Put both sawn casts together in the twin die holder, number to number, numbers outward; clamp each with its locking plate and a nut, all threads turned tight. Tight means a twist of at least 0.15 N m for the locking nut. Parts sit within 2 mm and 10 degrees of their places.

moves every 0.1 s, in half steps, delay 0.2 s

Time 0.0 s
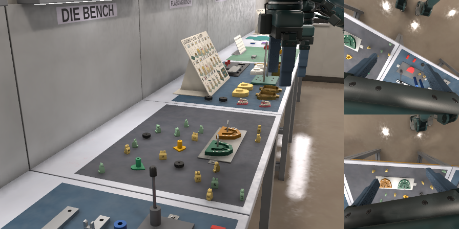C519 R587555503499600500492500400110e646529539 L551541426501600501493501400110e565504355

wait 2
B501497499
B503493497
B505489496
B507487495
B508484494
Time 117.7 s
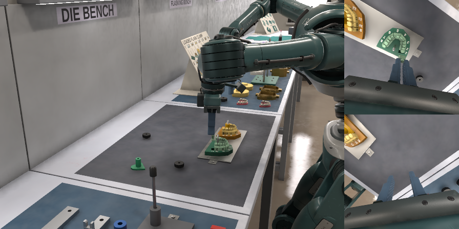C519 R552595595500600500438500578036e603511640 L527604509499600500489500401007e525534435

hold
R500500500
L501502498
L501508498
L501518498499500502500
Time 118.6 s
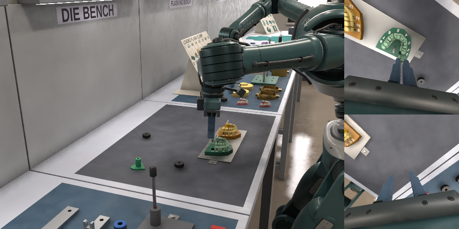C519 R552595597499600500439499579036e605512642 L527608509498600500489500401007e525536436

L502512501
L503508499
L501508498
L500506500
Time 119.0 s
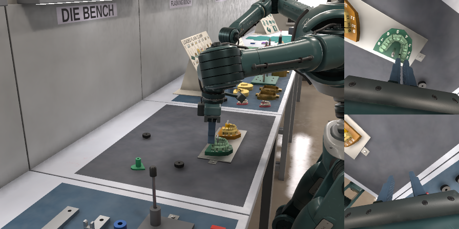C519 R552595597499600500439499579036e605512642 L528612509498600500489500401007e525538437

L500506500
L500506500
hold
hold
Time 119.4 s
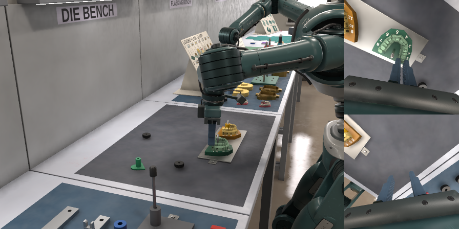C519 R552595597499600500439499579036e605512642 L528613509498600500489500401007e525539437

hold
L500500500500500500510
L500500500500500500506
hold
hold
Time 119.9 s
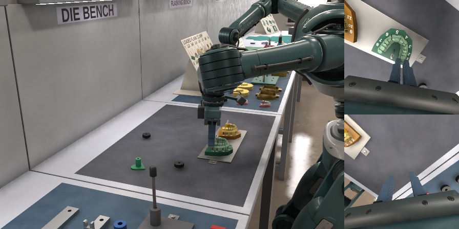C519 R552595597499600500439499579036e605512642 L528614509498600500489500401007e525539437

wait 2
L500492500
L500480500
L492468498500506500500
L477458493500518500500
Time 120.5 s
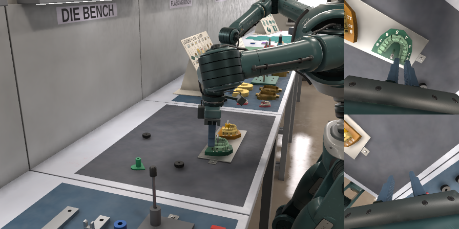C519 R552595597499600500439499579036e605512642 L528613509498600500489500401013e525539437

L451464482500538500500
L421482472498560499500e510482474
L397494462498576499515e509488478
L385500459498586499500e507492483
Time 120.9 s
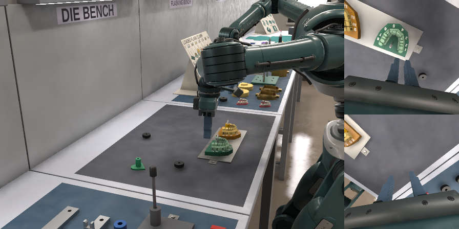C519 R552595597499600500439499579036e605512642 L523606507498600501476500403013e526535433

L382502456500590500500e504498493
L381506458500590500500e497500501
L383516458498588499500e493508517
L389528460497586501500e487514527
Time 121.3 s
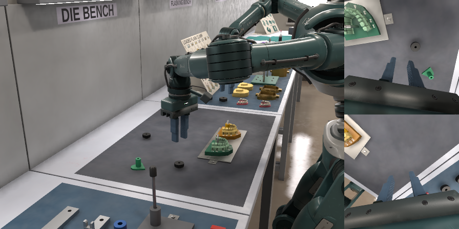C519 R552595597499600500439499579036e605512642 L500605498500600501426500432028e528533430

L408532466497572501500
L437528475499552502500
L466516489499530502500
L487506496
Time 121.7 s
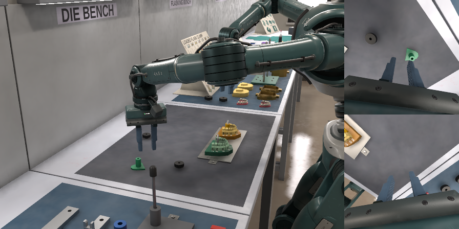C519 R552595597499600500439499579036e605512642 L478610489501600500401501484028e525536435

hold
hold
hold
L502508501
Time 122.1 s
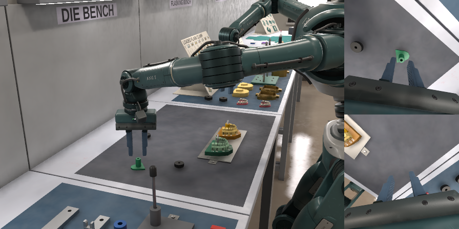C519 R552595597499600500439499579036e605512642 L473612487500600500400500497028e525537437

L500516500
L500520500
L499518502
L499514502
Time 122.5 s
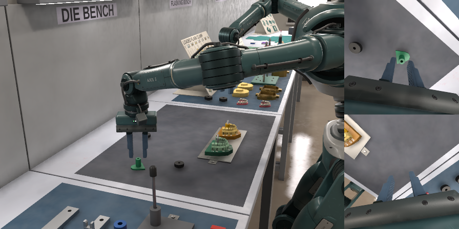C519 R552595597499600500439499579036e605512642 L474613487500600499400500497028e525538437

L500510500
hold
hold
L500500500501500498472
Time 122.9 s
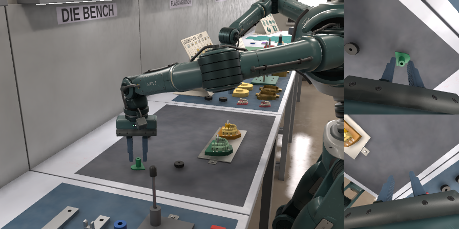C519 R552595597499600500439499579036e605512642 L474617487500600499400500497028e524539437

hold
hold
hold
hold
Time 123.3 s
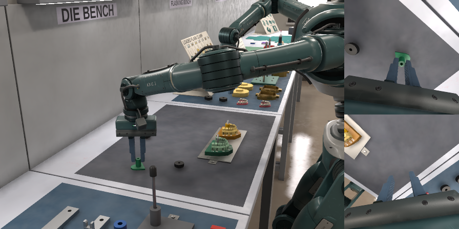C519 R552595597499600500439499579036e605512642 L473617487501600500400501497015e524539438

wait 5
L511486506500488500500
L526466510500470500500
L550436520499442502500e508466475
L570416529500420500500e512458470
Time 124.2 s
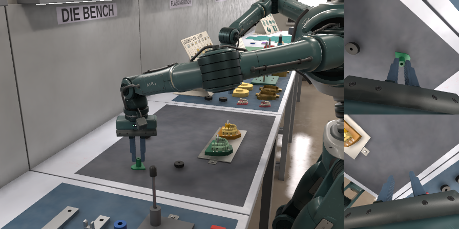C519 R552595597499600500439499579036e605512642 L474616487501600500400501494014e524539437

L583420535500404500500e512462476
L589438537501396498500e509470484
L591466536501394498500
L591484538501394498500
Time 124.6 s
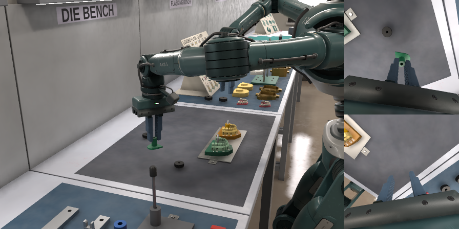C519 R552595597499600500439499579036e605512642 L485603492500600500412500453014e527532432

L591498538501394498500
L589502537501396498500
R500502500 L585504536501398498500e489496520
L585506536501398498500e488492525
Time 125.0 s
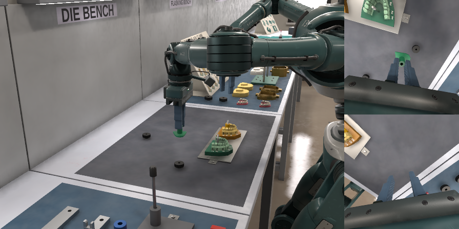C519 R552595597499600501439499579036e605513642 L504596501499600500468500405014e527530431

L585512536500400500500
L582516533500404500500
L563512527500424500500
L541508517501448498500
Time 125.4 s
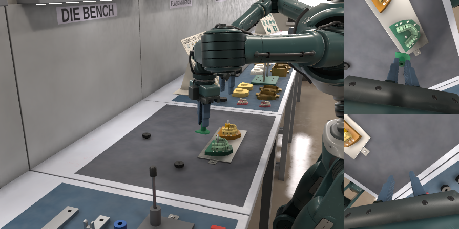C519 R552595597499600500439499579036e604512642 L521597509500600500540500408014e525529437

L520504509501474498500
L508502502500490500500
hold
hold
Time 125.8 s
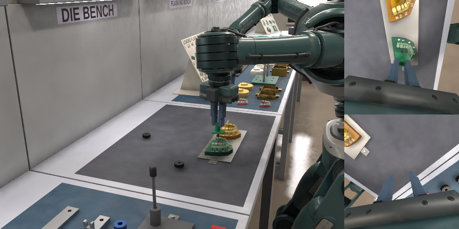C519 R552595597499600500439499579036e605512642 L533600514500600500578500438014e523531441

L498502499
L498506499
L500516500502500501500
L500524500
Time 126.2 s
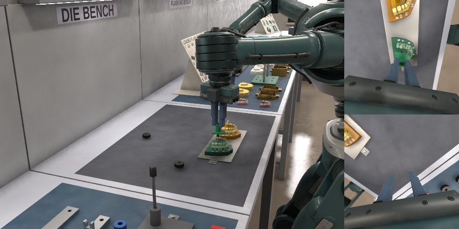C519 R552595597499600500439499579036e605512642 L533600514500600499579500438014e523531442

L500532500
L500534500
L500532500
L500528500e499510504
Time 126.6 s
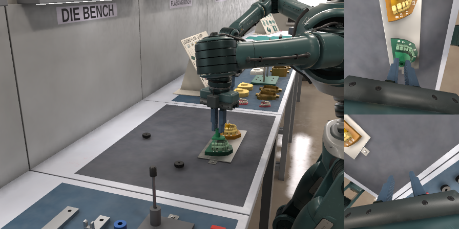C519 R552595597499600500439499579036e605512642 L533605514500600500579500439014e523534442

L500522500e499506504
L500516500e499502504
L500508500
L500504500
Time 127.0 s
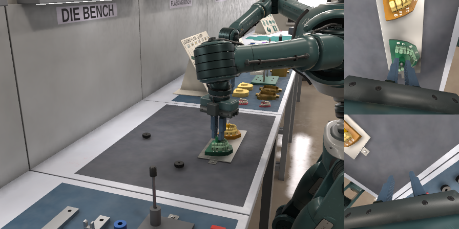C519 R552595597499600500439499579036e605512642 L533611514500600500579500438014e522536443

hold
hold
hold
L500500500500500500510
L500500500500500500508
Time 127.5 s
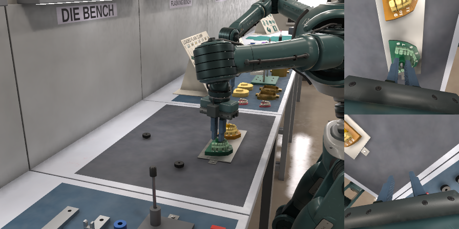C519 R552595597499600500439499579036e605512642 L533612514500600500579500438014e522536443

hold
hold
hold
hold
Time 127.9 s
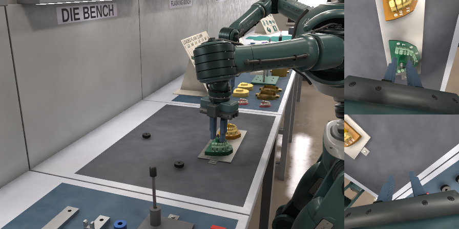C519 R552595597499600500439499579036e605512642 L533612514500600500579500438022e522536443

L500494500
L500484500
L494474494500498500500
L483472486500492500500
L465478472500484500500
L441490454498474499500
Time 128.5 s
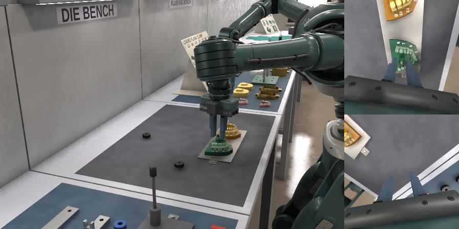C519 R552595597499600500439499579036e605512642 L533609513500600500579500439022e522535442

L425498440500468500520
L417502431500464500500
L415514431500462500500e527500448
L418530434500464500500e522504463
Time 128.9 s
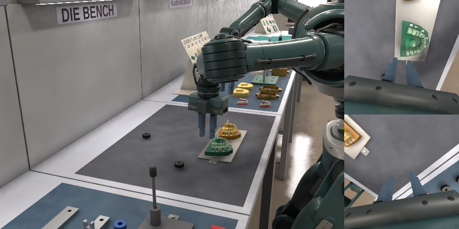C519 R552595597499600500439499579036e605512642 L522606504500600500588500453025e527534432

L432538444500470500500
L454534460500480500500
L475522479499490502500
L490510493
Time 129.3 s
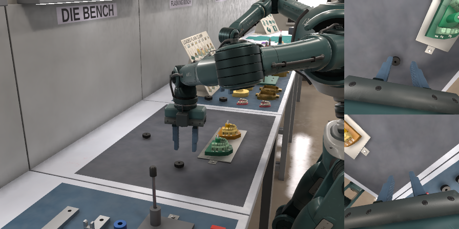C519 R552595597499600500439499579036e605512642 L508610492500600500597500475042e532535423

hold
L500500500500500500500
hold
L500504500
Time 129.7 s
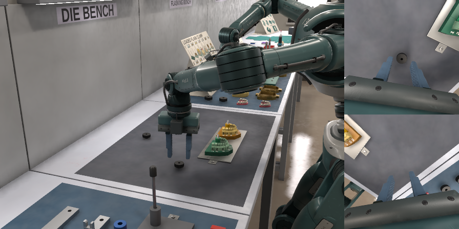C519 R552595597499600500439499579036e605512642 L503614487500600500598500481042e532536423

L499512502
L499520502
L500524500
L503524499
L502522501
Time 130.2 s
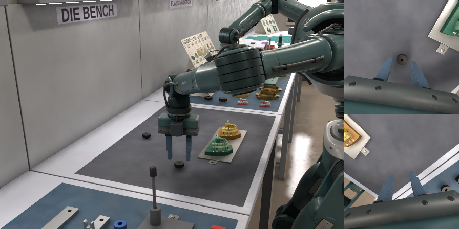C519 R552595597499600500439499579036e605512642 L503616488500600500598500481042e532537423

L500516500500498500500
L498510499
L500506500
hold
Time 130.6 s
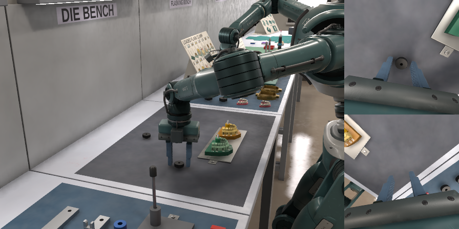C519 R552595597499600500439499579036e605512642 L503621487500600500598500482042e531539424

hold
L500500500500500500460
L500500500500500500460
L500500500500500500460
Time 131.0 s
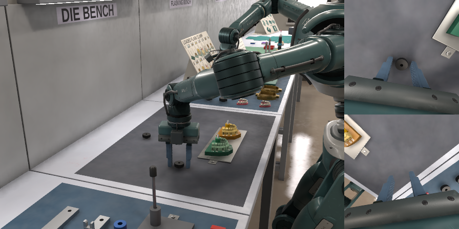C519 R552595597499600500439499579036e605512642 L503622487500600500598500482042e531539424

L500500500500500500466
hold
hold
hold
